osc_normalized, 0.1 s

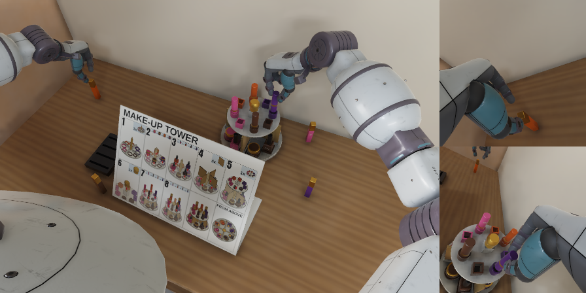R 856 -16 216, 1 3 -100, 45 89 3, 5, tips 22 39 153, 24 73 155, 9 56 79. L 786 656 123, 6 1 -100, -95 -30 -6, 19, tips 22 -31 153, 23 -85 155, 9 -55 93. Base. Camera 134 -163 923, 54 25 -80, 40 -91 -1

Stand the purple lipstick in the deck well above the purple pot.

[-0.001, 0.001, -0.019, 0.000, 0.000, 0.000, 1.00, 0.000, 0.000, 0.000, 0.000, 0.000, 0.000, 0.000, 0.000, 0.000, 0.000, 0.000, 0.000, 0.000, 0.000, 0.000, 0.69, 0.000, 0.000, 0.000, 0.000, 0.000, 0.000, 0.000, 0.000, 0.000, 0.000, 0.000, 0.000]
